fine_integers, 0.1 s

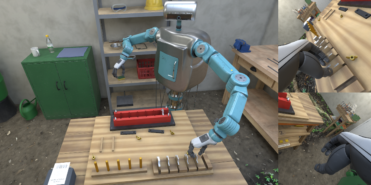R 403 -257 1025, 0 1 -100, 100 0 0, 40, tips 15 19 124, 21 74 126, 4 74 125. L 445 579 957, 0 0 -100, -87 50 0, 18, tips 15 -30 125, 21 -64 126, 4 -63 126. Base. Camera 989 891 1716, -46 -69 -56, -82 57 -3
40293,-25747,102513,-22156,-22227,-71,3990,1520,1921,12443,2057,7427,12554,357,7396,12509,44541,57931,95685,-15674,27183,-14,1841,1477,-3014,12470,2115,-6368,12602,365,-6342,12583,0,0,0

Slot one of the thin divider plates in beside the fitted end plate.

40306,-25737,102504,-22154,-22226,-66,4021,1535,1896,12444,2054,7351,12550,361,7354,12504,44585,57947,94170,-15736,27148,67,867,1476,-3540,12464,2119,-5683,12596,366,-5758,12578,-13,3,1
